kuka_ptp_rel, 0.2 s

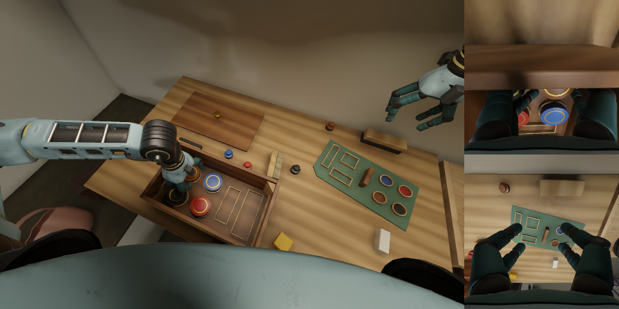R joints 84 72 -72 91 -92 102 -52, 474 -419 995, 0 0 -100, -33 -95 0, 57, tips 19 -37 130, 19 36 131, -19 36 131, -19 -36 131. L joints 77 59 -101 135 -113 78 60, 322 163 828, 3 -2 -100, 94 -34 4, 57, tips 19 61 130, 19 -12 131, -19 -12 131, -19 57 131. Torso joints 669. Base. Camera 120 4 1353, 50 4 -87, 8 -100 0

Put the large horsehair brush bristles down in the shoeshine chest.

L: GRIP(61.7)
L: SET_thumb({thumb_x 0.0, thumb_y -5.6, thumb_z 0.6})
L: SET_index({index_x 0.0, index_y -2.2, index_z -0.4})
L: SET_middle({middle_x 0.0, middle_y -1.2, middle_z -0.4})
L: SET_ring({ring_x 0.0, ring_y -1.9, ring_z 0.0})
